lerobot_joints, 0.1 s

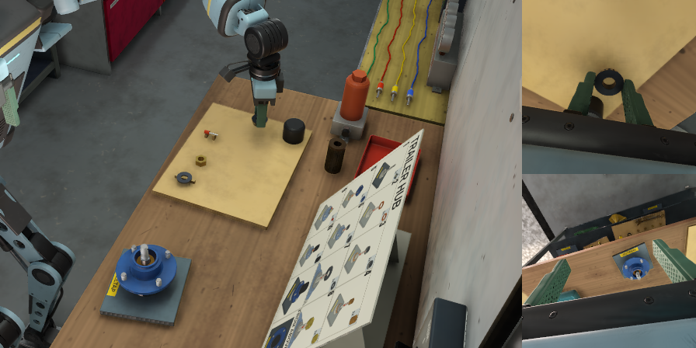R joints 150 42 -78 127 -47 100 -88, 285 -155 331, 0 0 -100, 0 100 0, 110. L joints 128 57 -115 90 97 -76 56, 535 396 63, 1 0 -100, -45 89 0, 36. Torso joints 422. Base. Camera 889 -693 992, -21 68 -70, 93 36 7
{"right_j1.pos": 150.5, "right_j2.pos": 42.5, "right_j3.pos": -78.4, "right_j4.pos": 127.2, "right_j5.pos": -46.9, "right_j6.pos": 100.2, "right_j7.pos": -88.4, "right_grip.pos": 100, "left_j1.pos": 128.0, "left_j2.pos": 57.4, "left_j3.pos": -114.6, "left_j4.pos": 89.6, "left_j5.pos": 96.9, "left_j6.pos": -76.4, "left_j7.pos": 56.5, "left_grip.pos": 33, "t1.pos": 422.3, "forward.pos": 0.0, "left.pos": 0.0, "turn_left.pos": 0.0}

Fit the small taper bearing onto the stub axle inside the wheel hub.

{"right_j1.pos": 150.3, "right_j2.pos": 42.5, "right_j3.pos": -78.5, "right_j4.pos": 127.3, "right_j5.pos": -47.1, "right_j6.pos": 100.1, "right_j7.pos": -88.5, "right_grip.pos": 100, "left_j1.pos": 129.9, "left_j2.pos": 53.5, "left_j3.pos": -114.3, "left_j4.pos": 93.4, "left_j5.pos": 98.0, "left_j6.pos": -77.4, "left_j7.pos": 63.8, "left_grip.pos": 26, "t1.pos": 423.2, "forward.pos": 0.0, "left.pos": 0.1, "turn_left.pos": 0.0}
